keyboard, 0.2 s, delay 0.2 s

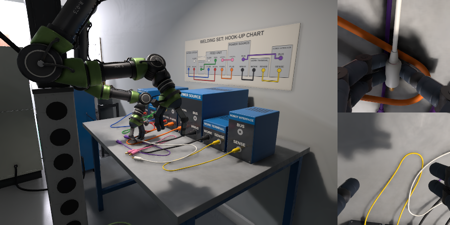R 9 228 712, 4 100 5, -78 0 62, 84, tips 0 -51 145, 12 50 147, -12 50 147. L -182 412 1087, 0 100 5, -59 4 -80, 11, tips 0 14 144, 12 -15 146, -12 -14 146. Base. Camera 1230, 0 22 97, 100 0 0

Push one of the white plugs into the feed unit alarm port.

R> x1 L> d2 r36 w25 i5 e9 l6 x11
